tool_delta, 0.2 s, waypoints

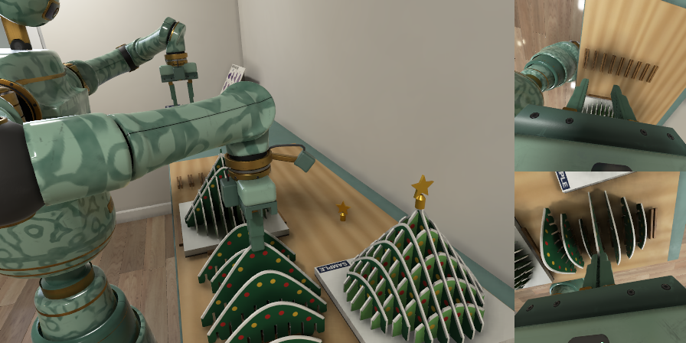R -26 315 474, 0 100 -1, 25 -1 -97, 2. L -252 195 1104, 0 100 0, 97 0 25, 40. Base. Camera 472, -3 38 93, 100 8 0

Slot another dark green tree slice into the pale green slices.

R500500498501500500498 L500500500500499500500 B500500500
